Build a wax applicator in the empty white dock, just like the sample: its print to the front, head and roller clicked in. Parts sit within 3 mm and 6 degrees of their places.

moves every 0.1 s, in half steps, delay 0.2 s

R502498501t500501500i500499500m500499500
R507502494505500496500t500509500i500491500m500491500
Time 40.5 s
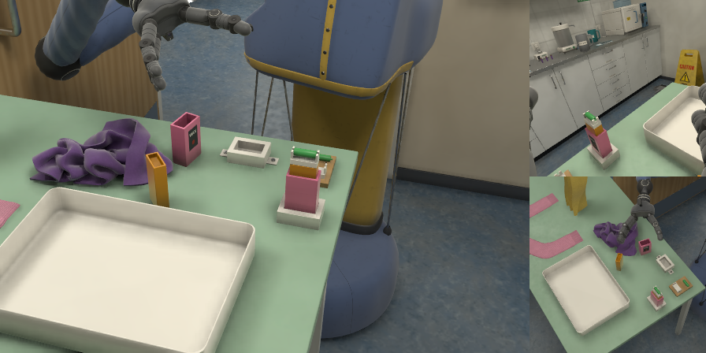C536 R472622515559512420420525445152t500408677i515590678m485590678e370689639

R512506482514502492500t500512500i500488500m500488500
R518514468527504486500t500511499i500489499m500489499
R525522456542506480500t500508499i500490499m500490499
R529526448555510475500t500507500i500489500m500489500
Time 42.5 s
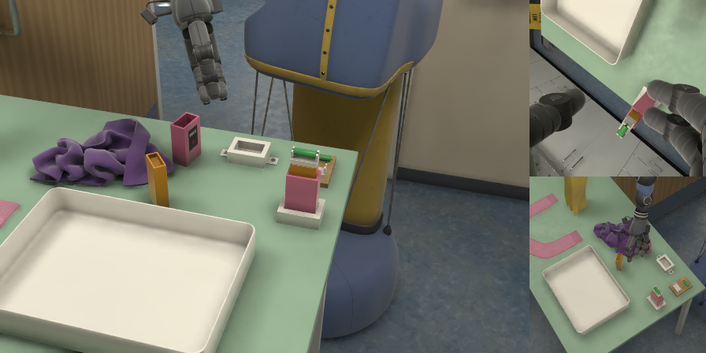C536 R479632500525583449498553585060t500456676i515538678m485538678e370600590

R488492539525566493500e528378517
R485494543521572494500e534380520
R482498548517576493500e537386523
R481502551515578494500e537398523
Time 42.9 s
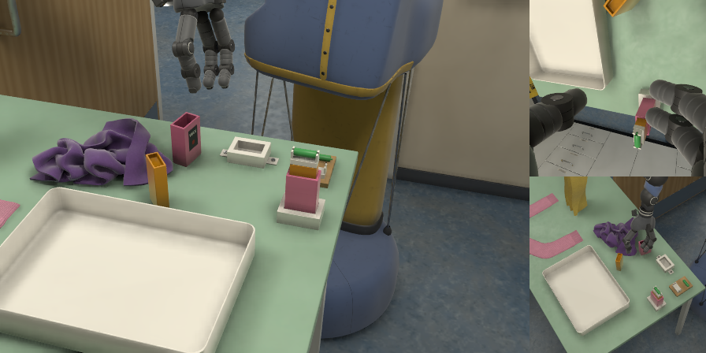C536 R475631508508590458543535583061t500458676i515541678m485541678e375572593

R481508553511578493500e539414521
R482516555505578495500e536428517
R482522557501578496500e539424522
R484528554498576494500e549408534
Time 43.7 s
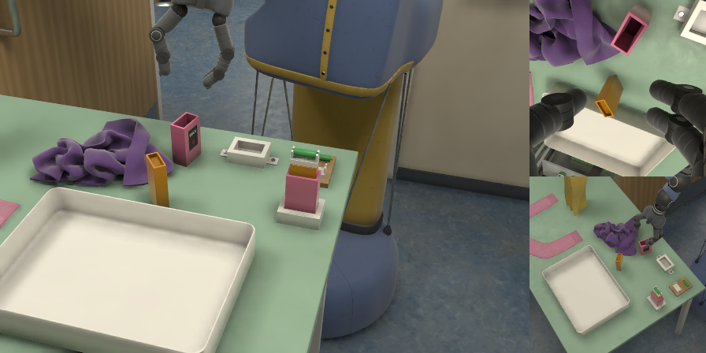C536 R465642531478593472597521491061t500458676i515541678m485541678e395529605

R493574529494540491500e497524468
R498556515496522495500
R502530506498508499500
R505510505
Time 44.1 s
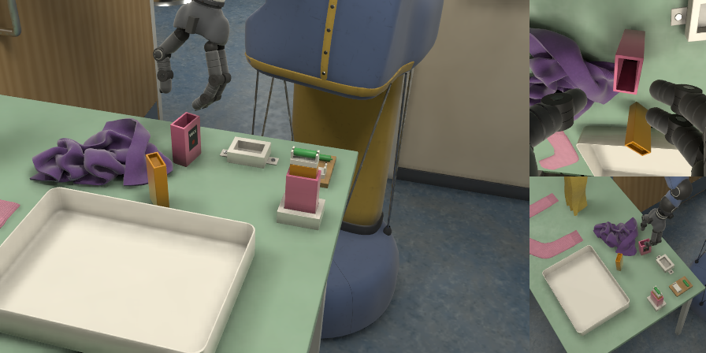C536 R462658539473593476588513453061t500458676i515541678m485541678e403523603

R505500503500500500500
hold
hold
hold
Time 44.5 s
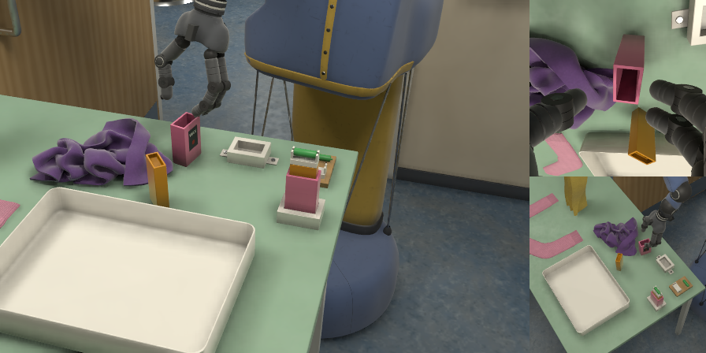C536 R462661539473593475587512452061t500458676i515541678m485541678e402525600

hold
R506496500
hold
R504496501
hold
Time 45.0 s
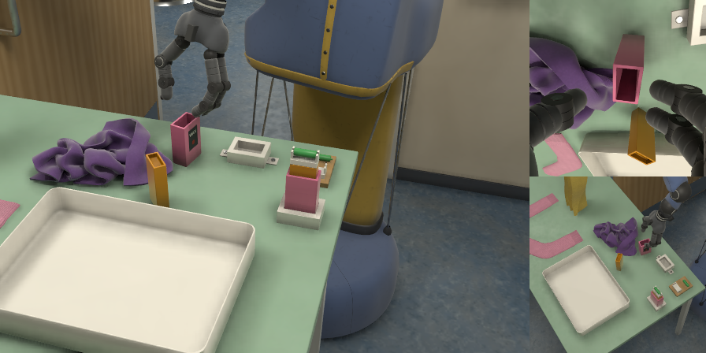C536 R463661539473593476587512452061t500458676i515541678m485541678e403525600

hold
R506508500t500502500i500498500m500498500
R508520498500498500500t500505500i500495500m500495500
R507530494
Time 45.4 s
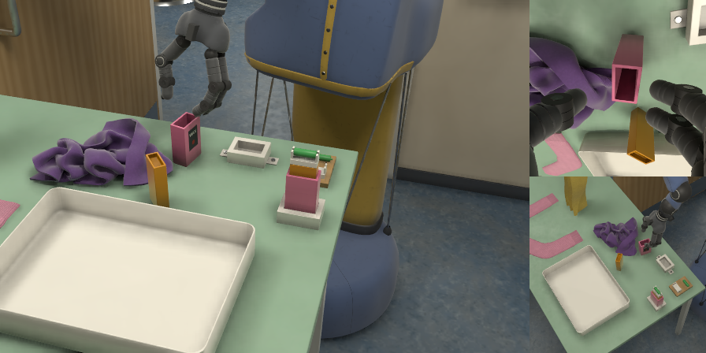C536 R463661539473593476587512452060t500458676i515541678m485541678e403525600

R503534495t500505500i500495500m500495500
R499534496t500501500i500499500m500499500e492524479
R499534496t500504499i500497499m500497499e492524479
R501528496t500502500i500497500m500497500e493524481
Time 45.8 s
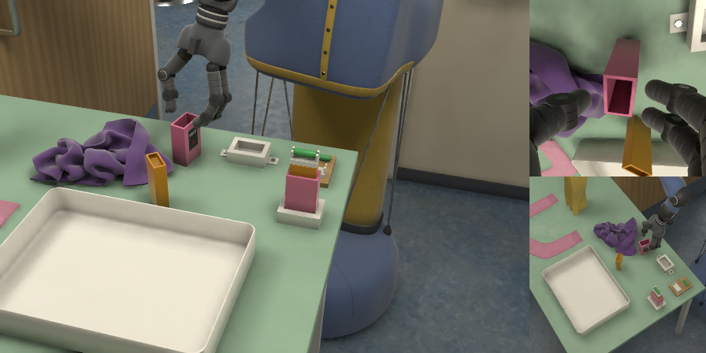C536 R463668538474593476587512452050t500463676i515536678m485535678e403529594

R501520496t500504499i500496499m500496499e492520486
R499510498t500509498i500493499m500493499e492512494
Rt500502500i500498500m500498500
R502498501t500498501i500502501m500502501
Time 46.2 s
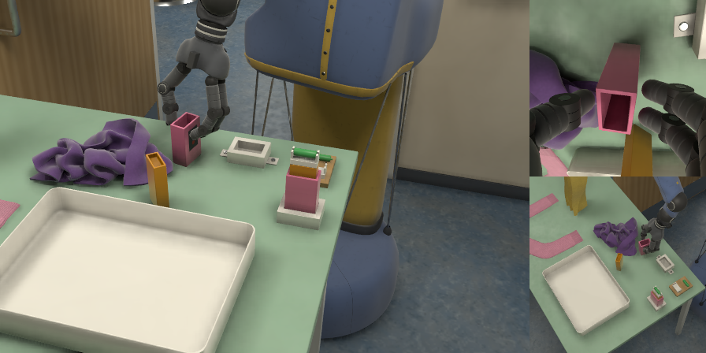C536 R463674537474593476587512453045t500466676i515533678m485533678e403533590

Rt500500502i500498501m500498501
Rt500503501i500496501m500496501
Ri500495500m500495500
Rt500505500i500495500m500495500
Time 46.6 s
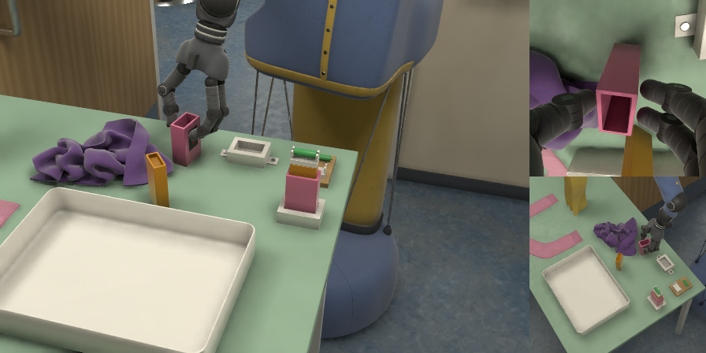C536 R463674537474593475587512453039t500469677i515530678m485530678e403533589

Rt500505500i500494500m500495500
Rt500501500i500499500m500499500
Rt500505498i500496498m500496498
Rt500511496i500491497m500492497
Rt500515494i500488496m500488496
hold
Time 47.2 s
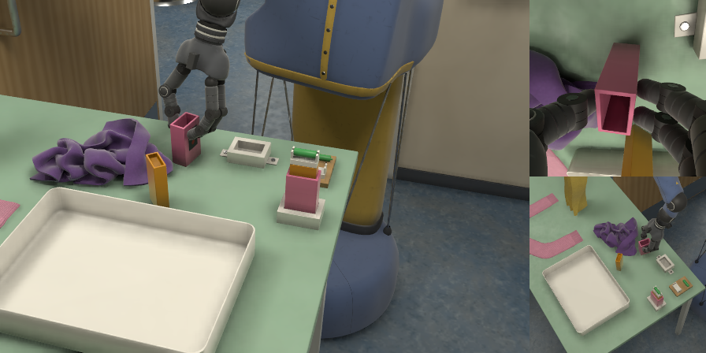C536 R463674537474593475587512453032t500472677i515526679m485526678e403533589

Ri500488496
Rt500513496
hold
R502496501500498500500
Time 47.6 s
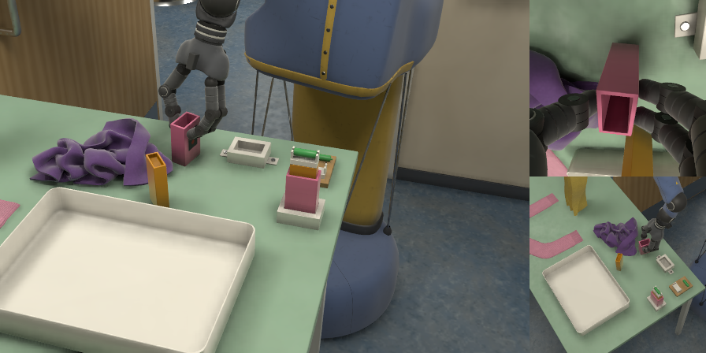C536 R463674537474593475587512452029t500474676i515526678m485525678e403533589

R502486501502490499500
R502472501506480498500
R504458501510466497500
R509448502514452496500e454494566
R517446502513442494500e454498568
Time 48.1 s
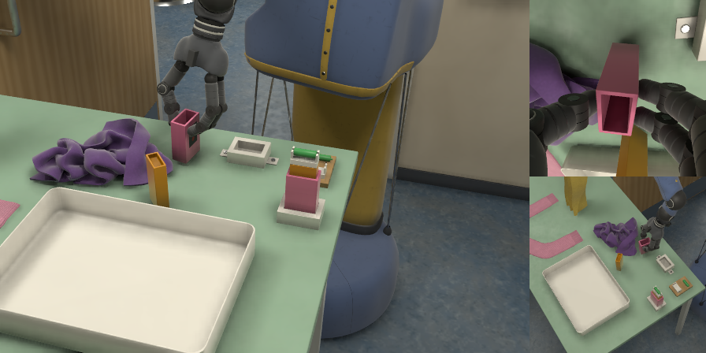C536 R463672537476594475591512460029t500474676i515526678m485525678e400533593

R527454501511438493500e460504559
R537466500511436493500e465512541
R546474500509434494500e470516527
R552484500504434493500e475520515
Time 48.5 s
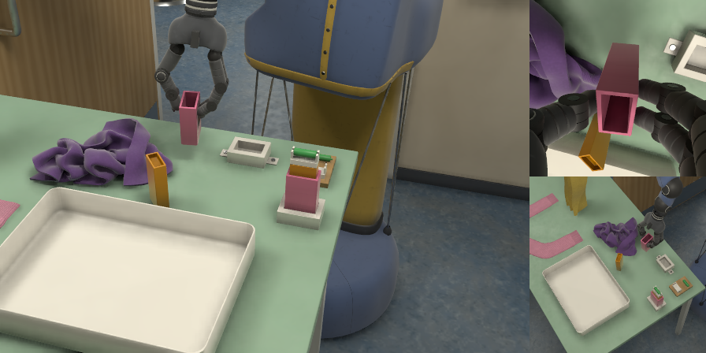C536 R466661537489597477599511501029t500474676i515526678m485525678e392531606

R559490503502434493500e474524505
R561496504498434492500e479528499
R563498504495434491500e479528498
R561500504494434491500e478532496
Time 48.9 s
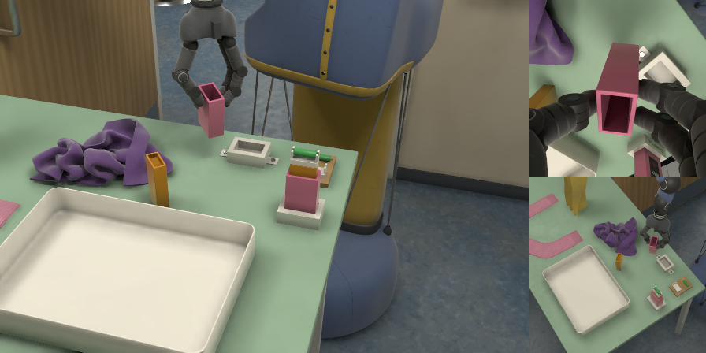C536 R477658538505598480587506550029t500474676i515526678m485525678e388534609

R559504503491436490500e476536494
R544514502491440490500e470544498
R527522501489448491500e467548501
R513524501492464492500
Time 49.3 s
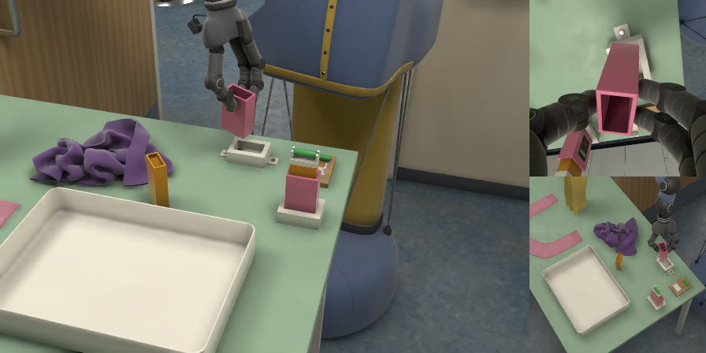C536 R491658538520596482552505585029t500474676i515526678m485525678e385539607

R506518500495480495500
R504510501
hold
hold
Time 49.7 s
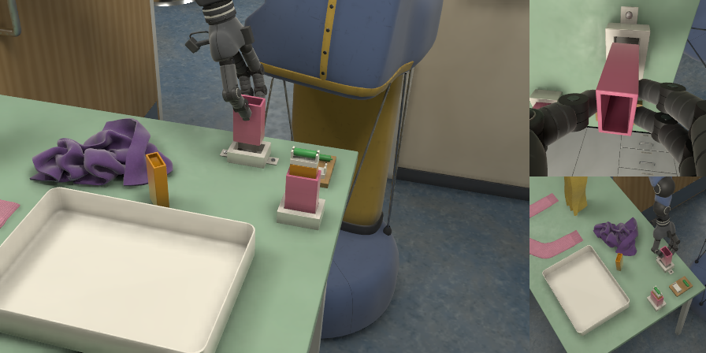C536 R494663538530594483526509596029t500474676i515526678m485525678e380547606

hold
R501504502
R501510504
R503510503
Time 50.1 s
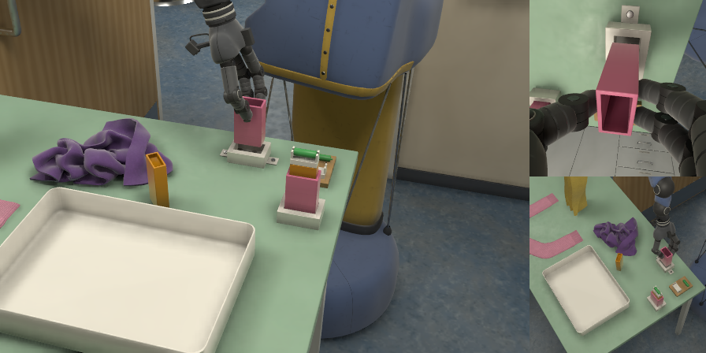C536 R494664538531594483525509596029t500474676i515526678m485525678e380547606

R502510501
R502512501
R502512501
R502514501
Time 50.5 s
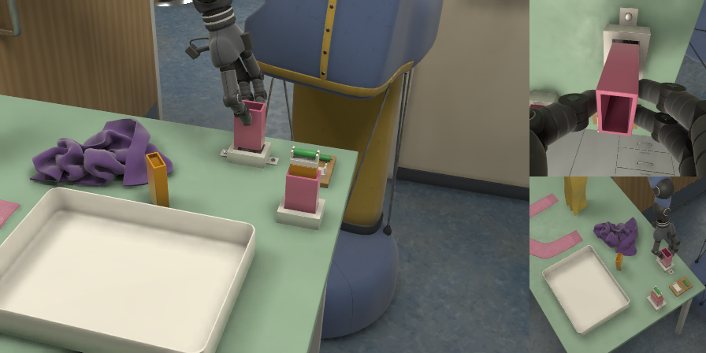C536 R494666539531594483525509596029t500474676i515526678m485525678e379549605

R502518501
R502520501
R502518501e498510494
R502508501e499504498
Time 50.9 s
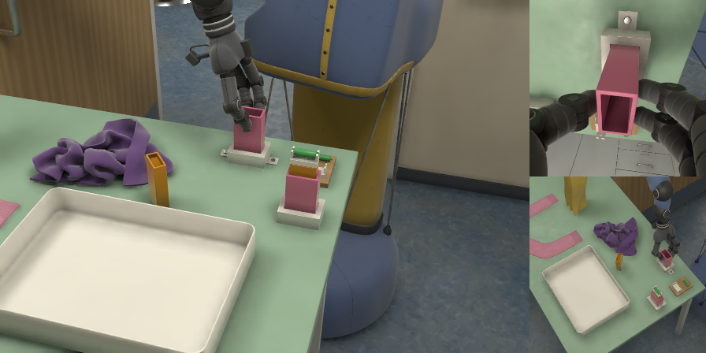C536 R494670539531594483526509596029t500474676i515526678m485525678e379552603

hold
hold
hold
Rt500507498i500494498m500494498
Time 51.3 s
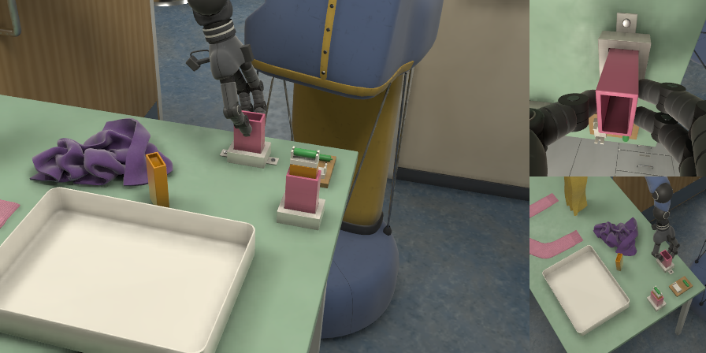C536 R494672539531594483526509596029t500474676i515526678m485525678e379552602

Rt500499500i500499500m500499500
Rt500498500i500501500m500501500
Rt500497500i500503500m500503500
Ri500503500m500503500
hold
Rm500502500
R502498501t500499500i500501500
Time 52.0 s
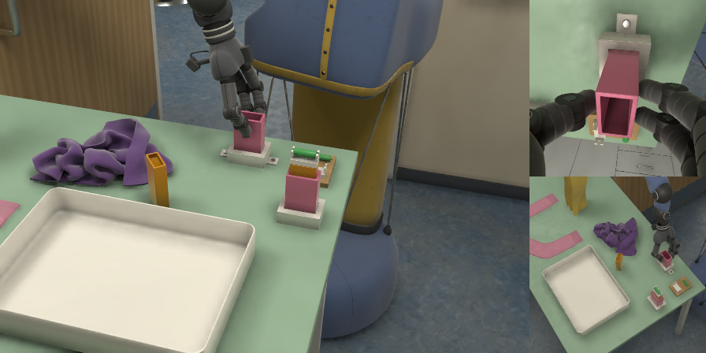C536 R494673539531594483526509596035t500471676i515528678m485528678e379552602

R502490501500502500500t500498500i500502500m500502500
R502474501501504502500
R501448498502510501500t500496500i500503500m500503500
R500422494504516501500e508456537
R482422480507524502500i500502500m500502500e507454540
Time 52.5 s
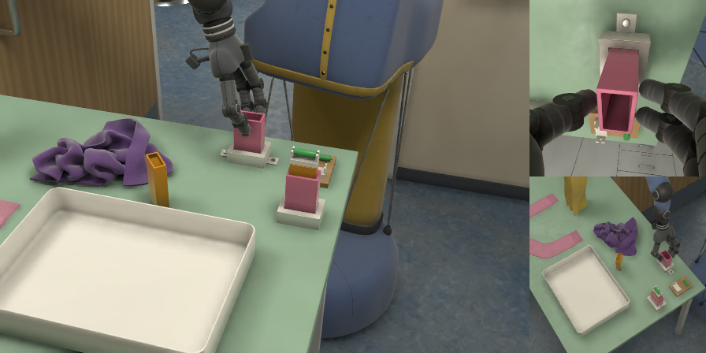C536 R494670539530594483527509596039t500469676i515531678m485530678e379551603

R457440456507532502500e502472531
R438466438509536502500m500501500e496492518
R427486429509536502500e495504505
R424498427507536502500e495508497
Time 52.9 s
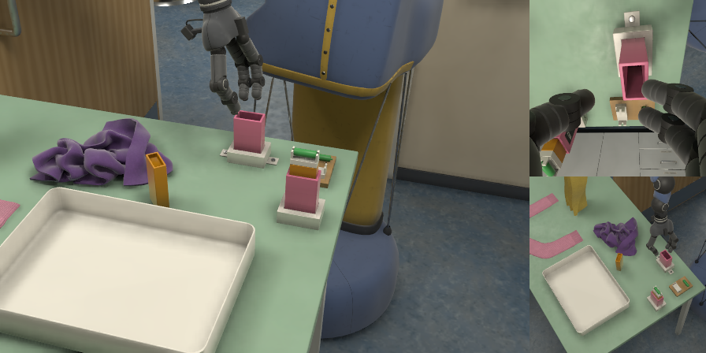C536 R489655534526595482544505590045t500466676i515533678m485533678e381542610

R424498427505538505500
R425498429504538505500
R425498429503536503500e501510487
R427502431501538504500e504508484
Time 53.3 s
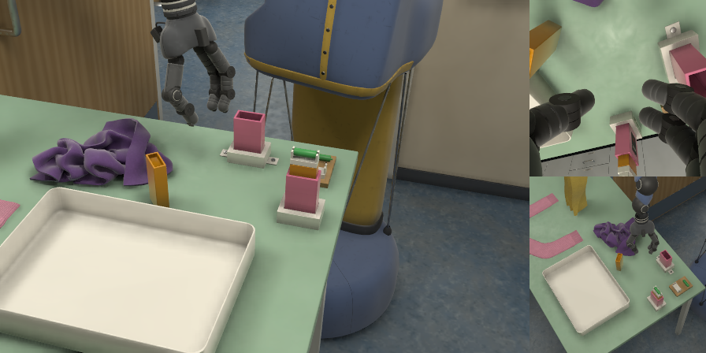C536 R472654517520596481567500574045t500465676i515533678m485533678e381543610

R435512437501538504500e504512478
R456520454501530504500
R480528479501520504500
R497524497499510502500
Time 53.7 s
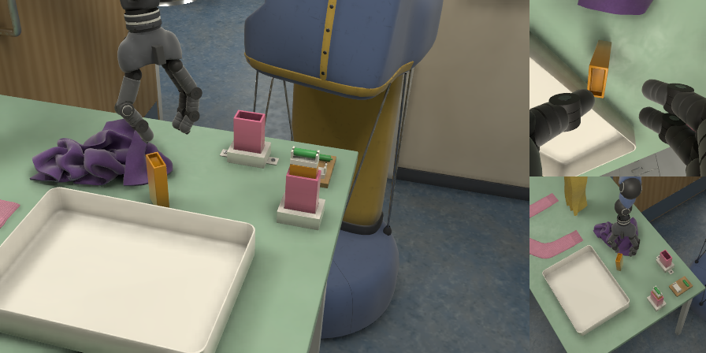C536 R455655502514597479585499552045t500465676i515533678m485533678e381545606

R502510501
hold
hold
R506510498
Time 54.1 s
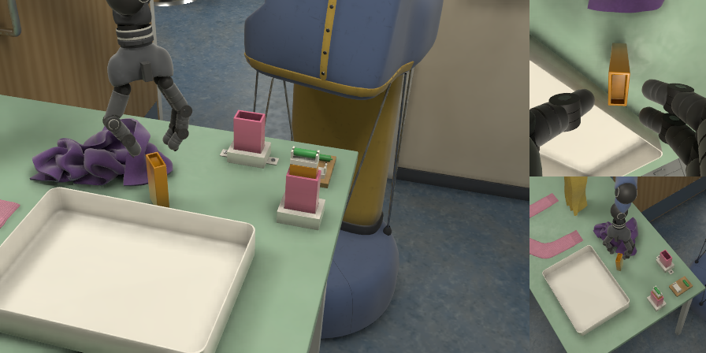C536 R452660499511597479590500544046t500465676i515533678m485533678e381547603

R505520496501498502500t500503500i500497500m500496500
R505528496t500502500i500498500m500498500
R505530496t500505499i500495499m500495499
R505526496t500501500i500499500m500499500
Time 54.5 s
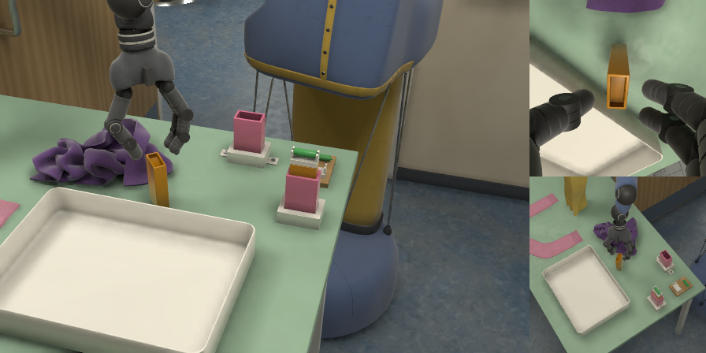C536 R453662499511597479590500545045t500465676i515533678m485533678e382548602

R504520499t500504499i500496499m500496499e498512492
R504510501t500501501i500498501m500498501
Rt500502500i500498500m500498500
Rt500508499i500494499m500494499
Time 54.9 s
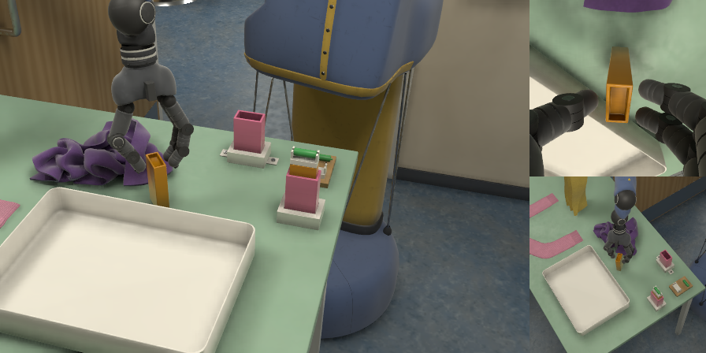C536 R453669498510597479589500545038t500469676i515529678m485529678e381551599

Rt500504501i500495500m500495500
R502498499t500503501
Rt500502501i500497501m500497501
Rt500505500i500496500m500496500
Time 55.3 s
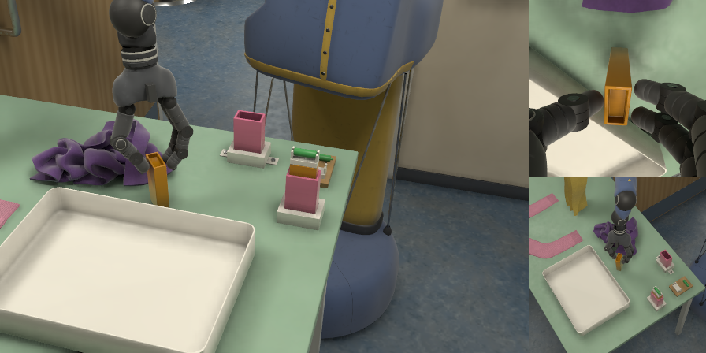C536 R453669498510597479589500545026t500475676i515524677m485524677e381551599

Rt500505500i500495500m500495500
Rt500499500i500499500m500499500
Rt500505498i500496499m500496499
Rt500511496i500492497m500492497
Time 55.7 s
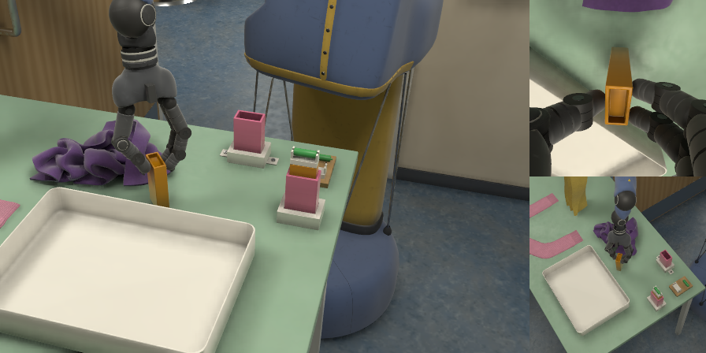C536 R453669498510597479589500545021t500478677i515521678m485521678e382552599

Rt500516494i500489496m500489496
hold
Ri500488496m500489496
hold
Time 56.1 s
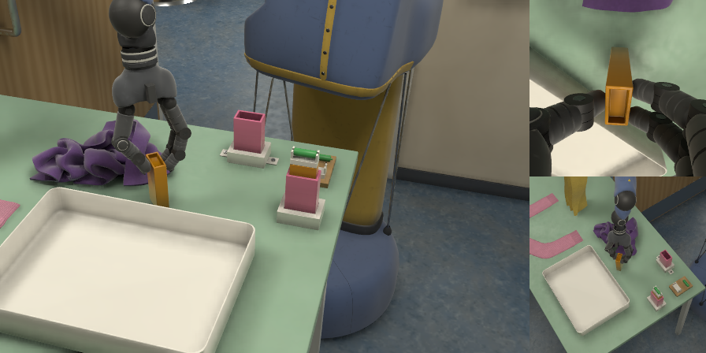C536 R453669498510597479589500545019t500479676i515520678m485520678e381552599

hold
R502480501500496500500
R502460501501492502500
R504432501501486504500
R507410502502478501500e516454522
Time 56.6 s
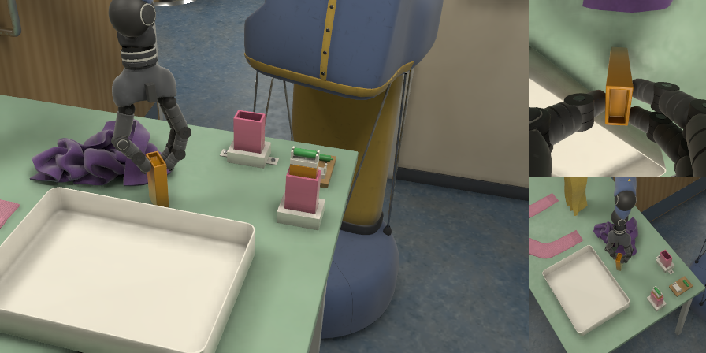C536 R453668498511597479589500546019t500479676i515520678m485520678e381551599

R512396507502472501500e520446528
R521396517502470501500e522448527
R541408535502466501500e520452528
R557428551504464501500e517460524
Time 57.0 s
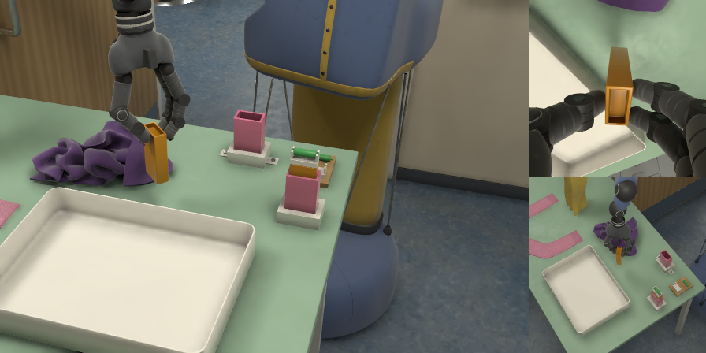C536 R454650499512598482580501559019t500479676i515520678m485520678e385541604

R569454564504466499500e512472522
R578478572502468499500e507482517
R581490575502470499500e503488512
R583496575501470498500e502492508
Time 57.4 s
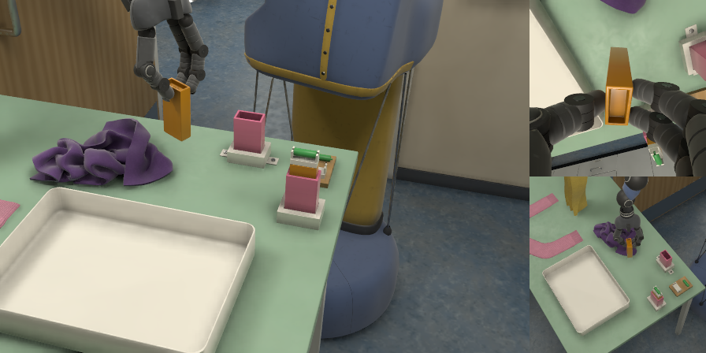C536 R465635509516598487563501578019t500479676i515520678m485520678e389531611

R583498575501470498500e501496504
R581500575503472497500e502496499
R575508571503472497500e503500495
R564516559501474496500e500506492
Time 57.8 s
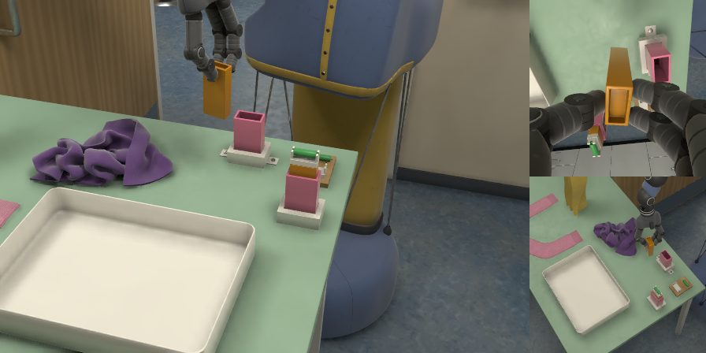C536 R482634526518598490543501590019t500479676i515520678m485520678e391528613

R541524536501480496500e494516487
R516528514501488498500
R505520503
hold
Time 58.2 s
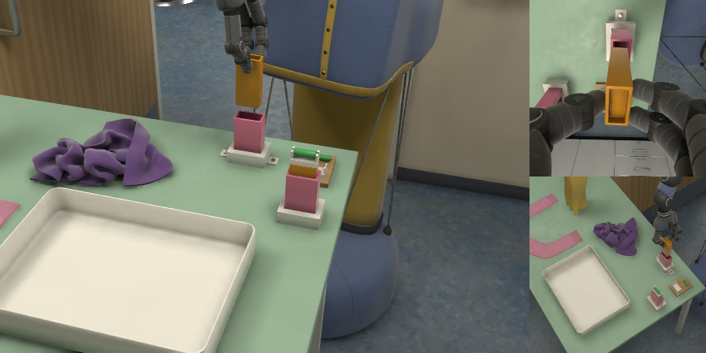C536 R495637539521598495526500597019t500479676i515520678m485520678e392528611

hold
hold
R502502501
R500508500499498498500
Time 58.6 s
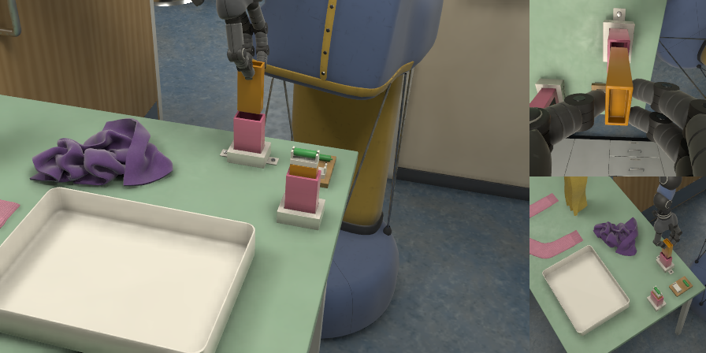C536 R495640539522598496524499597019t500479676i515520678m485520678e392529609

R500512500
R501512502
R502514501
R504518501
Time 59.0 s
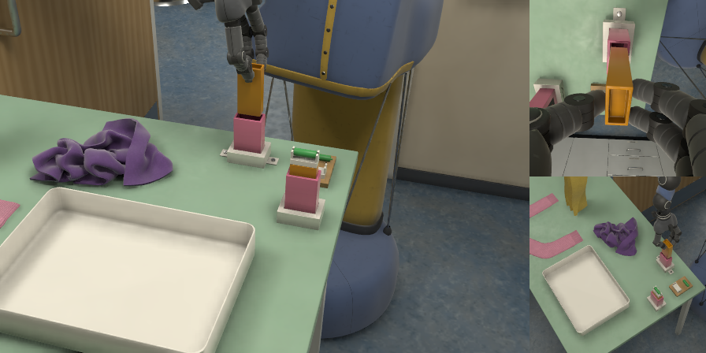C536 R495642539523597496523499597019t500479676i515520678m485520678e390531609

R502532501
R502544501e495520481
R502552499e496524476
R502554501e495530474
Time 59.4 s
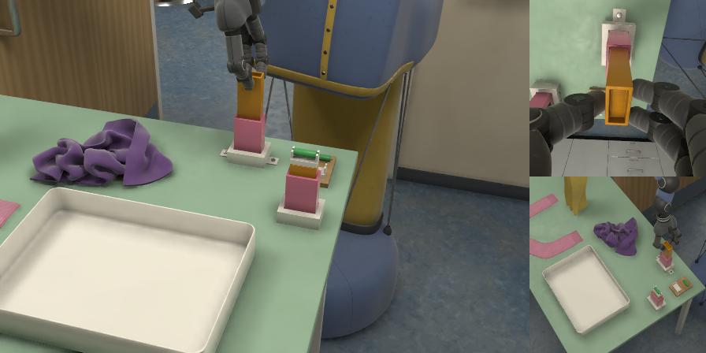C536 R495647539523597496523499597019t500479676i515520678m485520678e390534606

R502548501
R502538501
R502528501
R503520503
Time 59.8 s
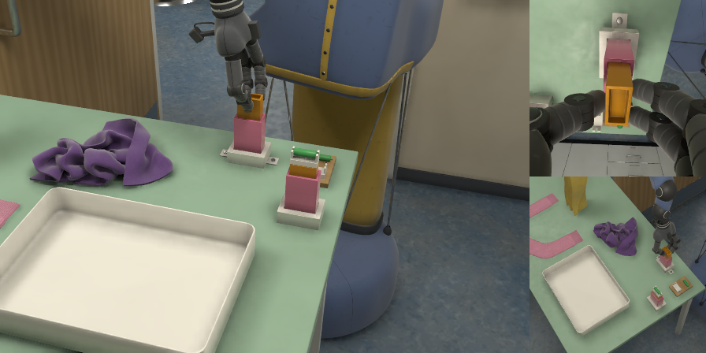C536 R495659539523597496523499597019t500479676i515520678m485520678e389539600

hold
R502500501
hold
hold
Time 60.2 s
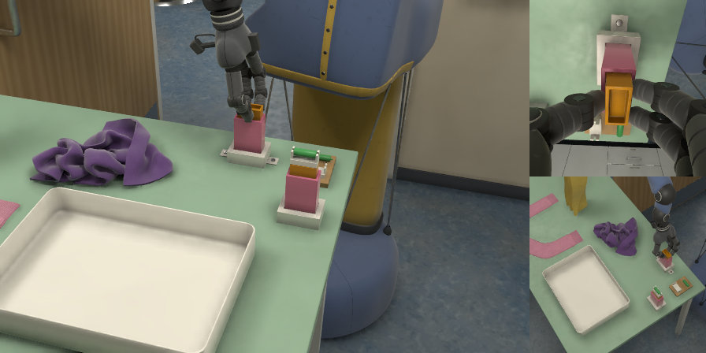C536 R495664539523597496523499597019t500479676i515520678m485520678e389542598

R502500499t500510496i500491497m500491497
Rt500504499i500497499m500497499
Rt500499500i500501500m500501500
Rt500498500i500502500m500502500
Rt500497500i500503500m500503500
Ri500503500m500503500
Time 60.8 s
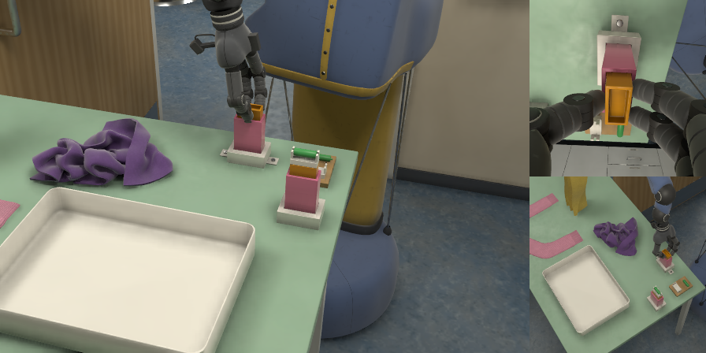C536 R495664539523597496523499597020t500478676i515521678m485521678e389542598

hold
Rm500501500
R504496501t500498500i500502500m500502500
R504482501501500502500t500497500i500502500
R506464498501500504500t500496500i500504500m500504500
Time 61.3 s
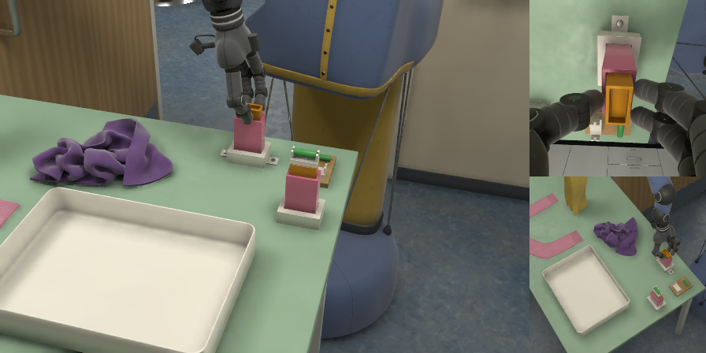C536 R495665539523597496523499597027t500475677i515524678m485525678e388542598

R522448490502500506500t500496500i500504500m500504500e529462500
R542442480502500508500t500497500e554452483
R569462465503500510500e578458450
R589488453503500510500e596472420
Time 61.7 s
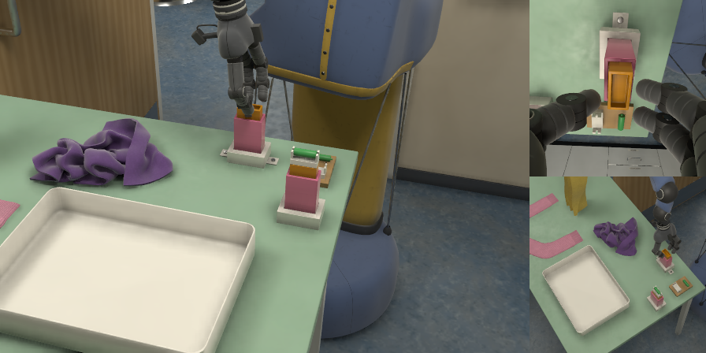C536 R496658538521598496523499597035t500471677i515528678m485528678e392537598

R596508449501500512500e608482408
R593522452501500512500e612492409
R581546461501500512500e605508413
R562568471502502514500e596522418
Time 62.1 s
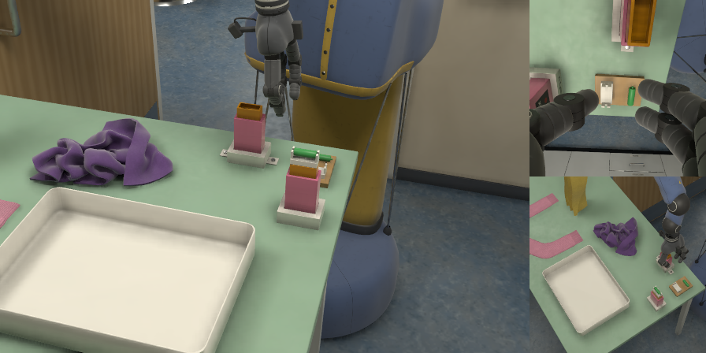C536 R513654529513599498524499597038t500469677i515529678m485529678e414529583

R536582482499502513500e574536428
R521584492499500511500e550540441
R508564500500500506500e529532461
R502538501
